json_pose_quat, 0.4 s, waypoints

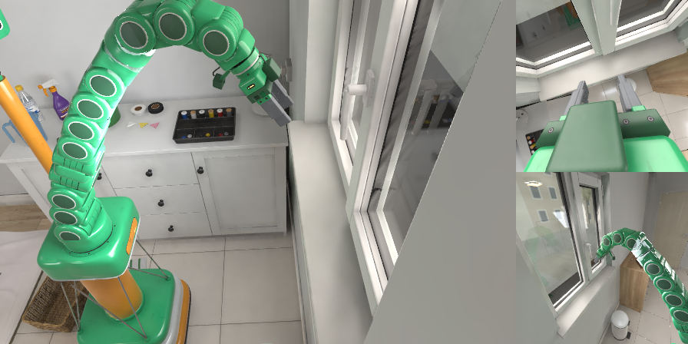R 750 -110 1434, 56 -10 -82, -16 -99 1, 56. Camera 707 -768 1906, -3 71 -71, 100 -2 -6
{"arm": {"position": [0.750, -0.110, 1.434], "rotation": [0.029, 0.952, -0.077, 0.295], "gripper": 0.056}}

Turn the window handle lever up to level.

{"arm": {"position": [0.779, -0.140, 1.470], "rotation": [0.036, 0.935, -0.087, 0.342]}}
